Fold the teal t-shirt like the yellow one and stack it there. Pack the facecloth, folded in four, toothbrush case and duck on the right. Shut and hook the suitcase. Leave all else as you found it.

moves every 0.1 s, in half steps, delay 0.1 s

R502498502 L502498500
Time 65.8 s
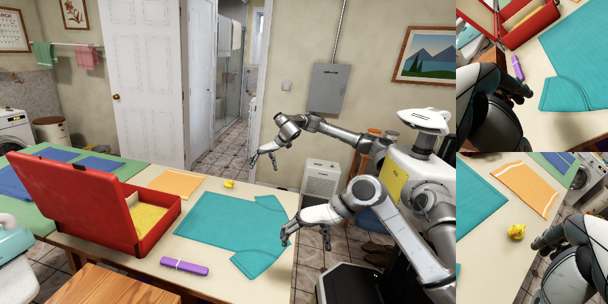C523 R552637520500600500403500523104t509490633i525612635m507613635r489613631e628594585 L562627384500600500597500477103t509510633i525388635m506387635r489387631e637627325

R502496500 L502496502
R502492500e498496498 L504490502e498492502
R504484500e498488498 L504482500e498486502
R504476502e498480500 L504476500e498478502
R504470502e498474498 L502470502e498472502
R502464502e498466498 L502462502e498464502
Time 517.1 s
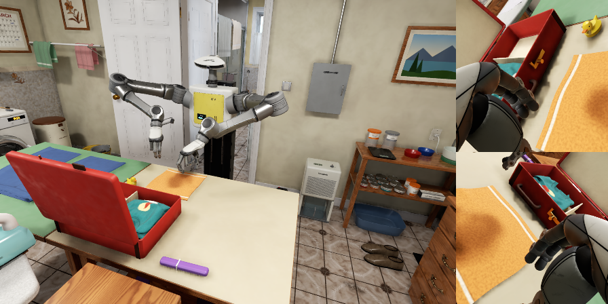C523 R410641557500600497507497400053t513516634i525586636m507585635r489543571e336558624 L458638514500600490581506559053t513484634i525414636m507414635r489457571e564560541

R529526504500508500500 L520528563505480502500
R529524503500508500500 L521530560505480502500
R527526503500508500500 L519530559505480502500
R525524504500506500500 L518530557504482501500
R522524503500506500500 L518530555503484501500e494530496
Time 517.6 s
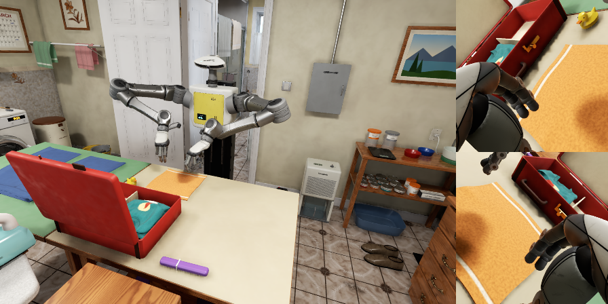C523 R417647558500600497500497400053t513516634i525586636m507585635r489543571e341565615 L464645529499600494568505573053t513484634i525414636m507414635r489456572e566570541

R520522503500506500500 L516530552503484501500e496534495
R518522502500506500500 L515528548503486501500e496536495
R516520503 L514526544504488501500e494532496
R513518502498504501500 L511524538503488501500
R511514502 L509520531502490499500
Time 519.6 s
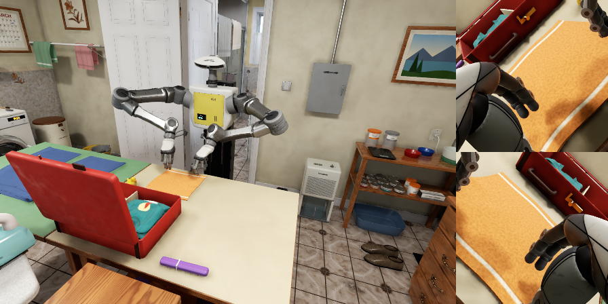C523 R424658558500600497491497400053t513516634i525586636m507585635r489543571e346575607 L468658544498600497553504585053t513484634i525414636m507414635r489456572e564583540

R501524504500506500500e507518489 L501522502500494500500
R501522502500506500500e507518491 L501522502500494500500
R501520502 L501520502
R501518502498502501500 L501520502500498500500
R501514502 L501514502
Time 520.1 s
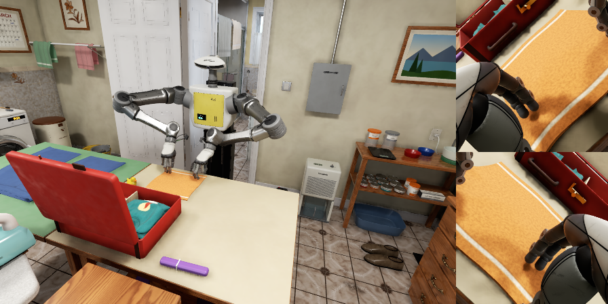C523 R424664558500600497487497401053t513516634i525586636m507585635r489543571e347580605 L469664543498600497550503587053t513484634i525414636m507414635r489456572e563588540

R499508503 L501508502
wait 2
Li501501500
Rt500502500i500498500m500498500 Lt500498500i501502500m500501500
R500500500t501505500i500495500m500495500 L500500500t501495500i500505500m500505500
Ri500495500 Li500505500
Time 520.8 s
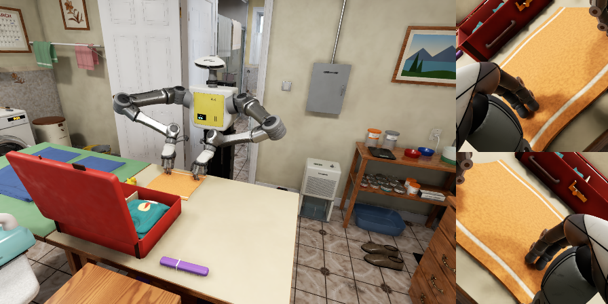C523 R424665558499600496487496401052t513517634i526585636m507585635r489543571e347581605 L469665543498600497549503587052t513483634i526415636m507415635r489456572e563589540

R500500500t501505500i500494500m500495500 L498500501t501495500i500505500
R500500500t501504500i500494500m500495500 L498500501t501496500i500505500m500505500
R499500498t501504500i500494500m500495500 Lt501496500i500506500
Rt501504500i500494500m500495500 L500500500t501496500i500506500m500505500
R500500500t501504500i500493500m500495500 L499500498t501496500i500506500m500505500e495492498
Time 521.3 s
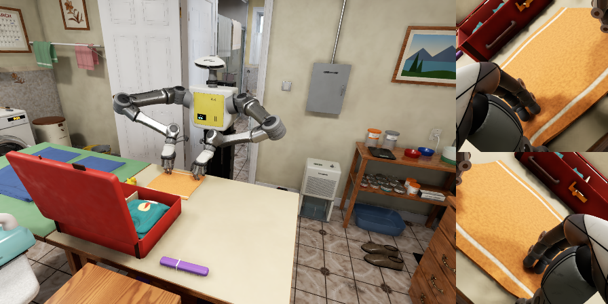C523 R423665557499600496487496401037t514524634i526577636m507577635r489543571e347581605 L468665543498600497549504587038t514476634i526421636m507421635r489456572e563589540

R500500500t501504500i500493500m500495500 Lt501496500i500506500
R500500500t501504500i500493499m500495500 L500500500t501496500i500506500m500505500
R500500500t501504500i500492499m500495500 L500500500t501496500i500507499m500505500
R500500500t501504500i499493499m500495500 Lt501496500i499507499m500505500
R500500500t501504500i499494500m500495500 L497500499t501496500i499507499m500505500
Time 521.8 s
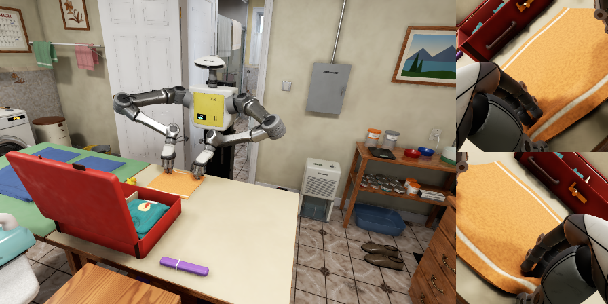C523 R423665557499600496487496401023t515530634i526568636m507570635r489543571e347581605 L468665542498600497549504587026t515470634i526429636m507428635r489456572e562588540

R500500500t501504500i499495500m499495500 Lt501496500m500505500
R500498500t501504500i500494500m499495500 Lt501496500i500505500m500505500
R500498500t501505500i500493500m500495500 L500500500t501496500i500504500m500505500
R500500500t501505500i500493499m500495500 Lt501496500i500505500m500505500
R499500498t501505500i500492499m500495500 L500498500t501495500i500505500m500505500
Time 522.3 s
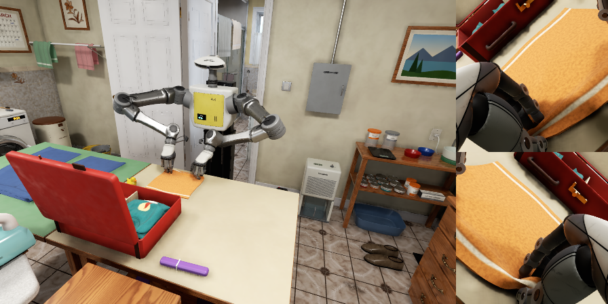C523 R423665556499600496487496401010t516535634i526561636m507563635r489543571e348581605 L467665542498600497549503587014t516465634i526436635m507435635r489456572e562588540

Rt501505500i499492499m500494500 L500498500t501495500i500505500m499505500
Rt501505500i499493499m500494500 L500500500t501495500i500506500m499506500
Rt501507499i499493498m500494499 Lt501495500i500506500m500506500
Rt501503499m500493499 Lt501494499i499507499m500506499
Rt501506499i499496499m500497499 Lt501492499i499508498m500507499
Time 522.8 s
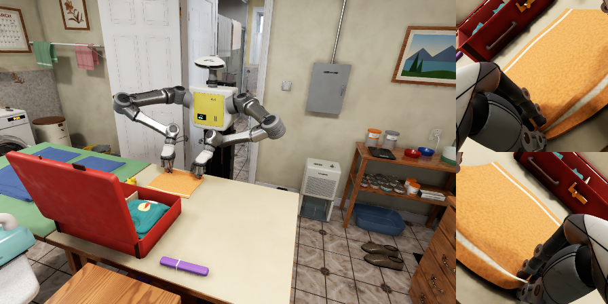C523 R423665556499600496487496401003t516537635i527555636m507557637r489543571e348581605 L467664541498600497549503587004t516462635i527442637m507441636r489456572e562588540

Rt501511497i498495498m499495497r500500499 Lt501496499i499504499m500507499
Rt502516495i497493497m499494496r500500497 Lm500503499
Rt502519494i497491497m499492496 Lt501490497i498506498m499505497r500500499
Rt502518495r500500497 Lt502484495i498508497m499507496r500500497
R498498501t502517495r500500497 L501500502t502481494i497510496m499509495
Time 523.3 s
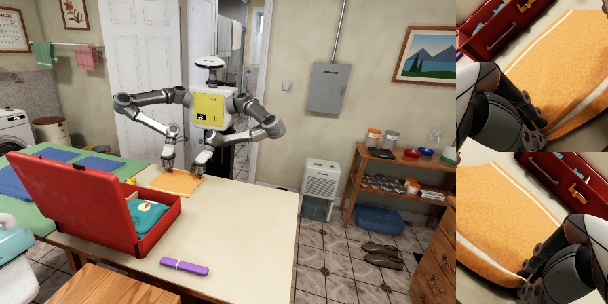C523 R423665556499600496487496401002t516538635i527555636m507557636r489543569e348581605 L467664541498600497549503587002t516462635i526444636m507443636r489456571e562588540

R497492497502500499500t502518495r500500497 L500494500t502481494i497509497r500500497
R498484494t502518494r500501497 L499484496502498499500t502482495r500500497
R497474491502502499500t502518494r500501497 L497474491t502483494r500500497
R496468489t502518494m499491496r500501497e501464497 L496468489501498497500t502483494r500500497
R496466489503502501500t502518495r500501497 L496466489t502483494i498510496r500499497
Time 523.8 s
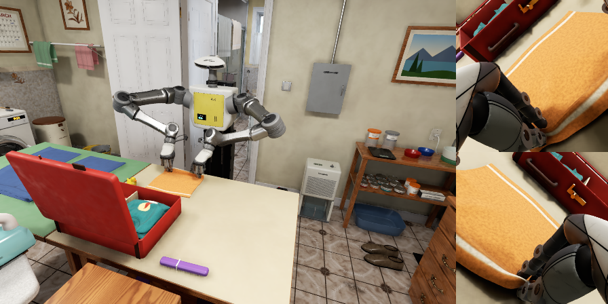C523 R423661554500600498486498401002t516538635i527555636m507557636r489544564e348576605 L467661540498600498549502587000t517460635i526444636m508444636r489456566e562584539

R496466489503502501500t502518495r500501497 L499466490502498499500t502483494r500499497
R497470491t502518494r500501498 L499470490t502483494r500499497
R497476492502500499500t502519494i497490496r500501499 L497476492502500499500t502483494r500499497e497472499
R499486496t502519494 L499486496t502483495
Rt502519494 Lt502483495r500499499
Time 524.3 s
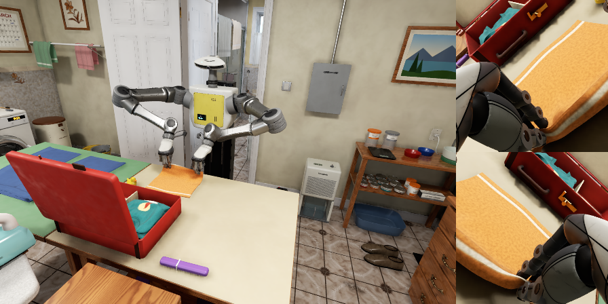C523 R422654551500600500486500401002t516538636i527555636m508557637r489546560e348569605 L466654537499600500548500588000t517460635i527444636m508444636r489455561e562577539

Rt502519494 Lt502483494r500499499
R499498503t502518494 Lt502483494i496509497
R499496503t502518494 L501498502t502483494
R497492497502500499500t502519494 L499494496502498499500t502483494
R496488489t502518494 L496488489t502483494
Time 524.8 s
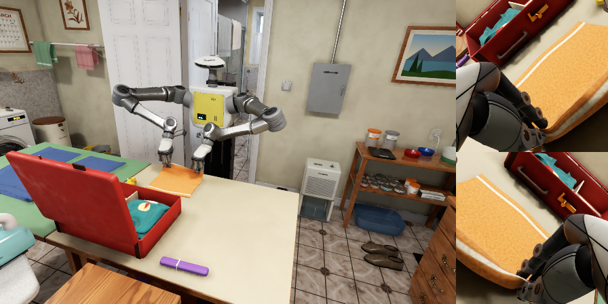C523 R422654551500600500486500401002t516538636i527555636m508557637r489546560e348569605 L466654537499600500548500588000t517460635i526444636m508444636r489454560e562577539

R493486481504500501500t502518494 L496484482503500497500t502483494
R493486479504500501500t502518494 L495484479503500497500t502483494
R492484477504500499500t502519494 L494484477505498496500t502483494
R489486476506500498500t502519494 L493486475505498496500t502483494
R487488471506500500500t502519494 L492488471505498496500t502483494
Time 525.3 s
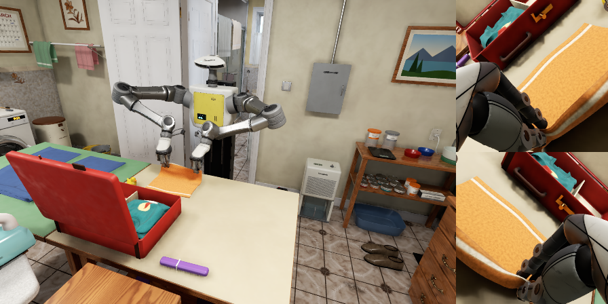C523 R420651545501600505485505401002t516538636i527555636m508557637r489546560e349564605 L464650531502600504547495588000t517460635i526444636m508444636r489454560e560572539

R489492468508500499500t502519494 L491494467508498497500t502483494
R488498466510500499500t502519494e515482488 L490498465509500497500t502483494
R487502464512500498500t502519494e518482485 L489502464511500494500t502483494e477482495
R487504462512500498500t502519494 L489504462510500492500t502483495
R487506462512500498500t502519494 L487506462511500494500t502483495
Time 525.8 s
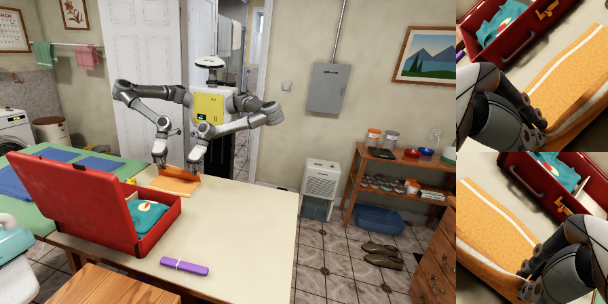C523 R418651537502599513486513402002t516538636i527555636m508557637r489546560e352560602 L462650523506599512546487588000t517460635i526445636m508444636r489454560e556568538

R487508462512500498500t502519494 L489508464513500493500t502483495
R488510466513500500500t502519494 L490510465511500494500t502482494
R489514468513500500500t502519494 L491514467511500494500t502482494
R488518472513500500500t502519494 L492520471511500494500t502482494
R491522475510500499500t502519494 L493522475509500495500t502482494
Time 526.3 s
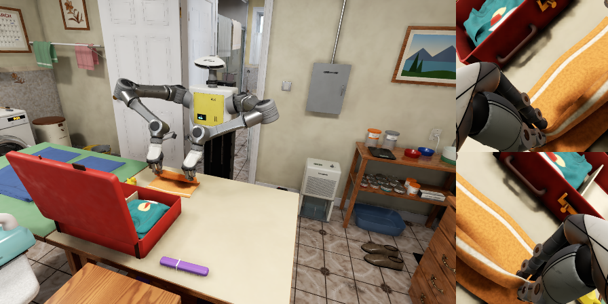C523 R415654528504597525486525404002t516538636i527554636m508557637r489546560e358560597 L459654514511597523545475586000t517460635i526444636m508444636r489454560e549568536

R492524477510500499500t502519494 L492524477507500495500t502482494
R492522484508500499500t502519494e522510479 L494522483507500495500t502482494
R493520487506500500500t502519494 L497520486505500496500t502482494
R495518491504500501500t502519494 L499518490503500497500t502482494
R496518495504500501500t502519494 L500518494503500497500t502482494e480510497
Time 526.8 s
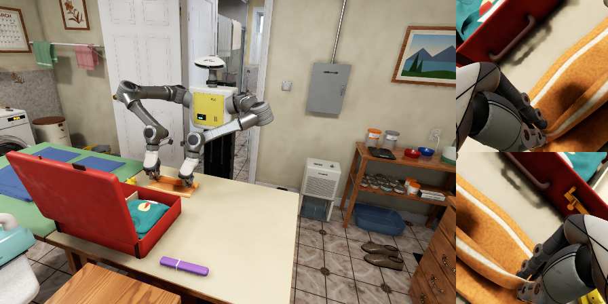C523 R413659523505594532486533407002t516538636i527554636m508557636r489546560e362563593 L457659509514594529544467584000t517460635i526444636m508444636r489454560e543571535

R497512499t502519494 Lt502482494e482502498
Rt502519494 L502504499t502482494
R499500503t502519494 Lt502482494
Rt502519494 Lt502482494
Rt502519494 Lt502482494
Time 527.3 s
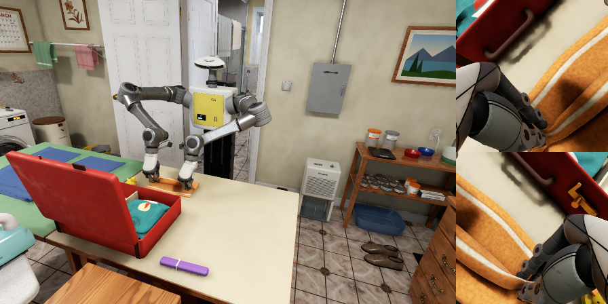C523 R413661522505594534486534407002t516537636i527554636m508557636r489546560e363564592 L457661509515594531543466583000t517460635i526445636m508444636r489454560e542570535

Rt502518494i497492497m499492496 Lt502483494i498508497m499507497
Rt501509497i499501500m499501498r500499503 Lt500493497i500499500m499498499r500501503
Rt499495498i500514501m499513499r500497507 Lt499507499i500488501m499486500r500501507
Rt498487499i500520501m499517499r500499508 Lt498515499i499484499m499483499r500503510
Rt498484499i499521499m499518499r500499506 Lt497518499i500481498m500481500
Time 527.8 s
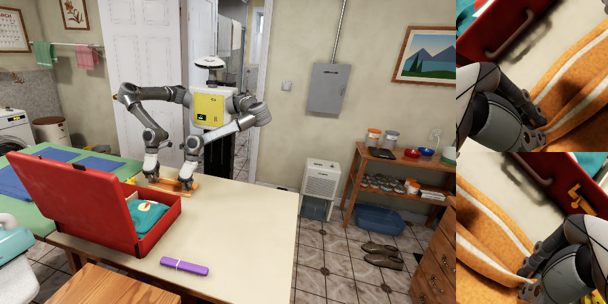C523 R413661522505594534486534407023t515530634i527569637m507570635r489544568e363564592 L457661508515594530543466583021t515469634i526432636m507430635r489456568e542571535

Rt498489500i498513499m500510500r500500505 Lt498511500i499487499m500490500r500501505
Rt499497500i499505499
Li499499500
Ri500499500 L499498503498500501500t500499500
R501498502496500499500 L499498503496500501500
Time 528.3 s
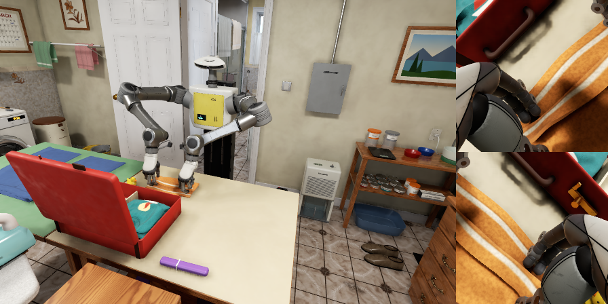C523 R413661522505594534486534407037t514524634i526578636m507577635r489544572e363564592 L457661508515594530543466584037t514476634i525423635m507423635r489456571e542571535

R501498502492500501500 L501498502494500502500
R498498501492500501500 L500496500493500505500
R499496498492500501500 L499496498493500505500
R499496496492500501500 L499498496493500505500
R498498494492500501500 L498498494492500503500
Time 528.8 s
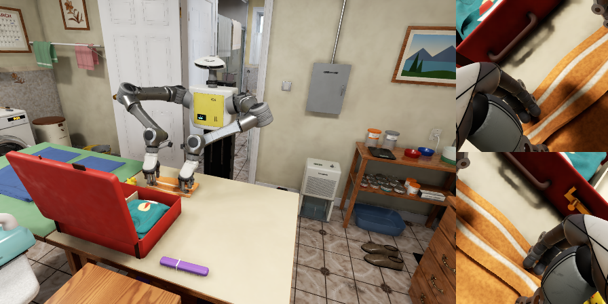C523 R413661521504596527486528405037t514524634i525577636m507577635r489544572e361565593 L457661507513596525544472585036t514475634i525423635m507423635r489456571e544572535

R495498493492500501500 L497496492492500503500
R495496493492500501500 L497496492493500505500
R497496492492500501500 L497496491493500505500
R497496491492500503500 L497496491493500505500
R495496485492500503500 L495496487493500505500
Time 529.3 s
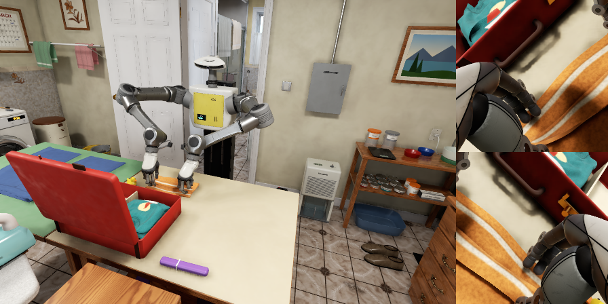C523 R412661519503598521486521403037t514524634i525577636m507577635r489544572e360566594 L456661505510598519545479587036t514475634i525423635m507423635r489456571e545573535

R493494481492500501500 L495496480492500503500
R493492479492500501500 L494492477492500503500
R491490480492500501500 L492490477493500505500
R493488481492500501500 L493486481493500505500
R495482485492500501500 L495482485491500505500
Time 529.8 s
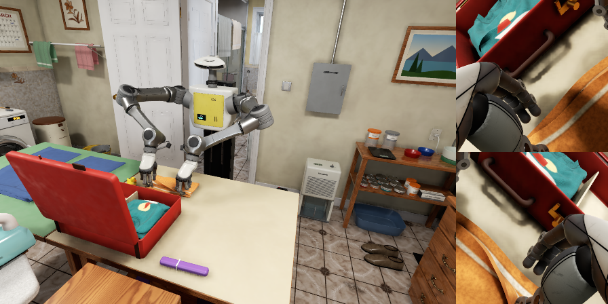C523 R409659512502599514486514402037t514524634i525577636m507577635r489544572e360567594 L454659498506599513546486588036t514475634i525423635m507423635r489456571e545574535

R496474489492500501500e502490499 L496474489491500503500
R497466491492500501500 L497466492492500503500
R497458492492500501500 L498456494493500505500
R497460497492500501500 L499458496493500505500
R497472499 L499474498
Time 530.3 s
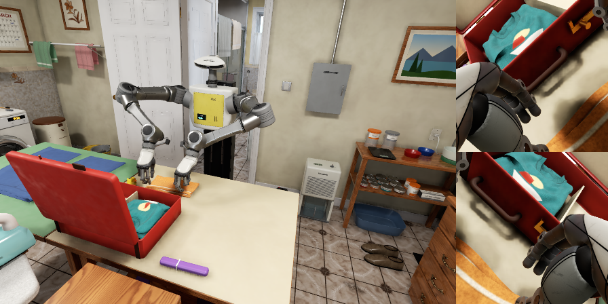C523 R409651509501600507486507401037t514524634i525577636m507577635r489544572e358563595 L453651496503600506546493588036t514475634i525423635m507423635r489456571e547571536

R501490502
hold
hold
hold
hold
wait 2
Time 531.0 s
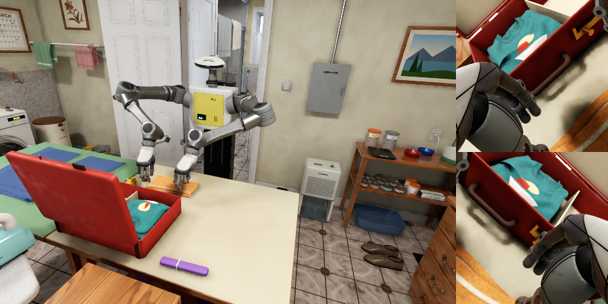C523 R409650509501600507486507401037t514524634i525577636m507577635r489544572e358563596 L453650495503600506546493589036t514475634i525423635m507423635r489456571e547571536

R496494508t500498500i500502500m500502500 L502498506500506500500t500503500i500497500m500498500
R491490516498498501500t499495500i500506500m500505500 L503498508498514501500t499506500i500494500m500494500e503494501
R488486521498496501500t499491500i500509500m500509500 L506498511496520501500t499508500i500492500m500492500
R487488522498496501500t499491500i500509500m500509500 L507496513496522501500
R485486522498496501500 L507498513497524503500
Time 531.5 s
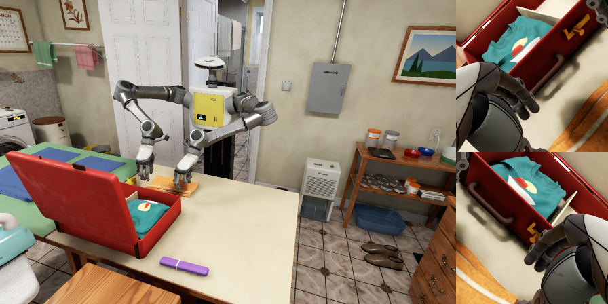C523 R406648513501600505488506401053t513517634i525586636m507586635r489544572e355562599 L454650497503600504556495582050t513483634i525416635m507415635r489456571e550569536

R483488525498496501500e481492519 L507500513497526503500
R482486528497494499500e482486521 L507500514497528503500
R483486529496494499500e476490528 L507498514496530501500
R480486533496494501500 L508498516496532501500
R479486535498494501500 L508496516497534503500
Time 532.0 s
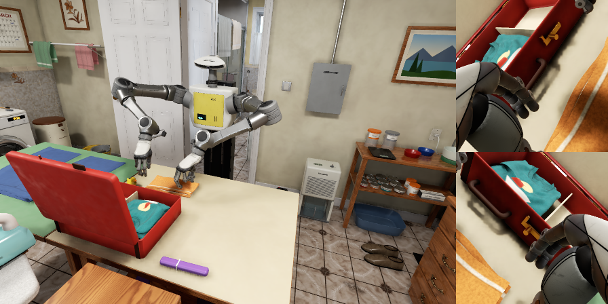C523 R402645519500600502492502400058t513514634i526588636m507588635r489544572e349559606 L456650500502600500576499565052t513484634i525415635m507415635r489456571e556568538

R479486535498494501500 L508498516495536504500
R480488535497494499500 L508498516495536504500
R479488537496494499500 L509500518497536503500
R477490538 L509498518497538503500
R478490540498496501500 L509500518497538503500
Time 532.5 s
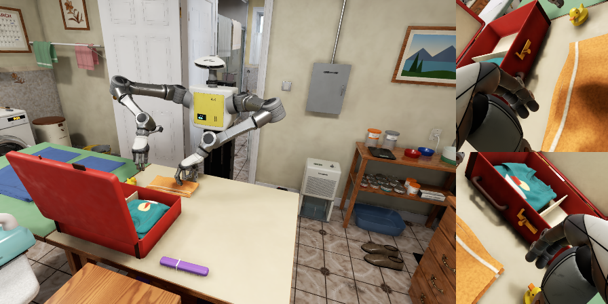C523 R396642528500600499497499400058t513514634i526588636m507588635r489544572e341558616 L457650504498600496593503537052t513484634i525415635m507415635r489456571e559564539

R480492539498498501500 L507502519497538503500e477448502
R480492539497498499500 L509504520499538504500e460434501
R479492537497498499500 L509504518499536503500e456440501
R479492537498498501500 L509508518499534503500
R481492536498498501500 L507512521499534503500
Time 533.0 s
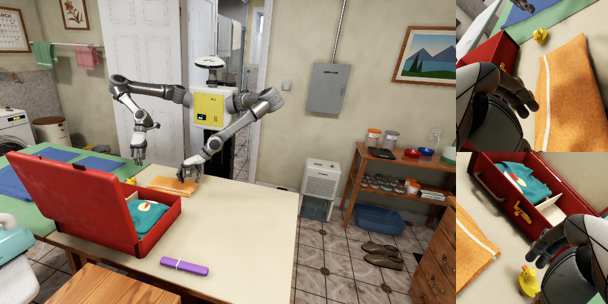C523 R390640538500600497499497400058t513514634i526588636m507588635r489544572e335557626 L459652508493600495600508503052t513484634i525415635m507415635r489456571e554553540

R485494535498498501500 L506514523499534503500
R486494533497498499500 L509516518499532503500
R486494533497500499500 L507516513499530503500
R485496531498500501500 L503518509499528503500
R487496528498500501500e493494524 L502520506499522503500
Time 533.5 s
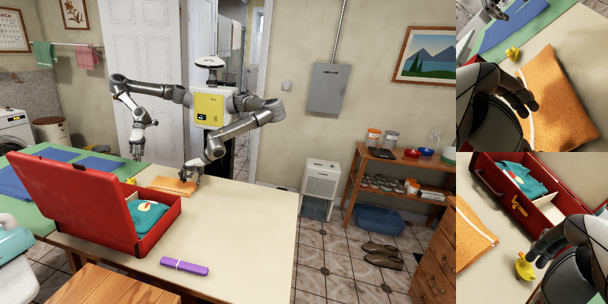C523 R386639545500600494500494400058t513514634i526588636m507588635r489544572e331558636 L460656511489599495597510478052t513484634i525415635m507415635r489456571e561569539

R488498526 L501528504500516500500
R489496523498498501500 L503538501500508500500e488534496
R492498520 L501542502e485530495
R496498514 L501530502e488520496
L501512502
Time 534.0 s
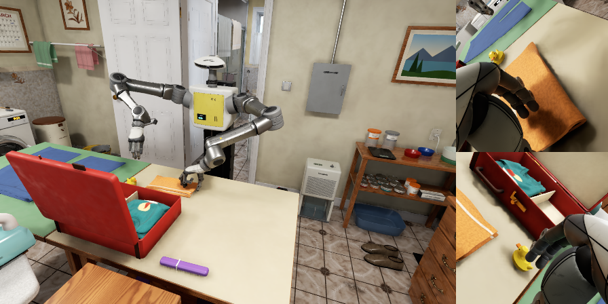C523 R384638550500600493501493400058t513514634i526588636m507588635r489544572e329557642 L460664511488599496595510471052t513484634i525415635m507415635r489456571e559577538

hold
hold
Lt500501500i501499500
Lm500499500
R502500499
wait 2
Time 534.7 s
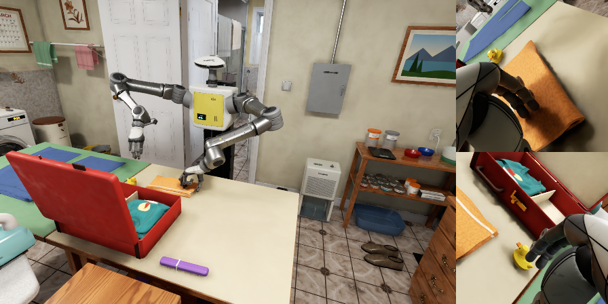C523 R384639550500600493501493400058t513514634i526588636m507588635r489544572e330557642 L460664511488599496595510471053t513484634i526414636m507414635r489456571e559577538

Li500500501
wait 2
L503502501501500502500t501497500i500503500m500503500
L503502501501500504500t501495500i500506499m500505500
L501502502501500504500i500506499
Li500506500m500505500
L497504503501500502500t501496500i500505500m500505500
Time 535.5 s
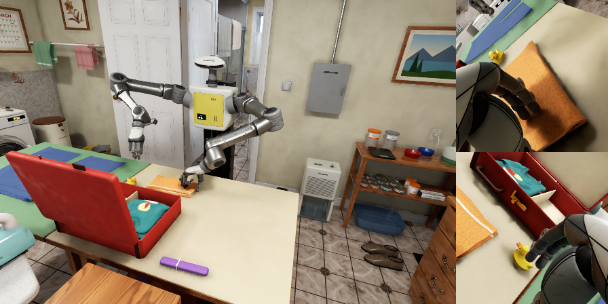C523 R384639550500600493501493400058t513514634i526588636m507588635r489544572e330557642 L460664511487599497595512471046t513482634i526420635m507419635r489456571e559578538

Lt501496500i500505500m500505500
L498504505501500504500t501495500i500506500m500505500
L498504505i500506500m500505500
L498504505t501494500i500506500m500505500
L496504506i500506500m500505500
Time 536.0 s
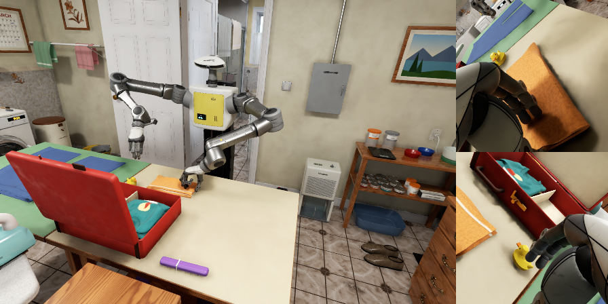C523 R384639550500600493501493400058t513514634i526588636m507588635r489544572e330557642 L459664511485599497595513471038t513481634i526427636m507426635r489456571e559578538

L496504506501500504500t501494500i500506500m500505500
Lt501494500i500507500m500505500
L497504503501500504500t501494500i500507500m500505500
Lt501493500i500507499m500505500
L498504505t501493500i499508499m500505500
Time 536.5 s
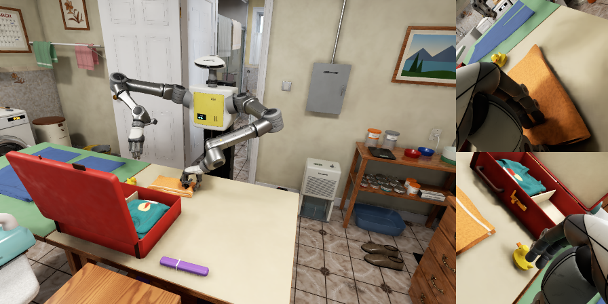C523 R384639550500600493501493400058t513514634i526588636m507588635r489544572e330557642 L458664511483599497595515471023t514474635i526435636m507434635r489456571e559580538

L498504505501500502500t501493500i499507499m500505500
L498504505t501493500i499506500m500505500
L499502504501500502500t501493500i500506500m500505500
L498502505t501493500i500507499m500505500
L497502503501500502500t501492499i500507498m500506499
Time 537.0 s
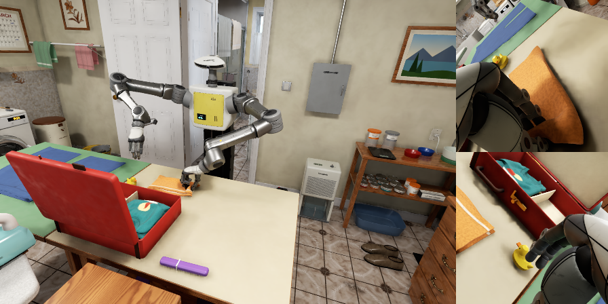C523 R384639550500600493501493400058t513514634i526588636m507588635r489544572e330557642 L457664512482598498594516471010t515467635i526443637m507440636r489456571e559580538

Lt501496499i499503499m500507499
Lm500507499
L501504504m500507499
Lt502488498i499504499m499503498r500500499
Lt502483496i498507498m499505496r500500497
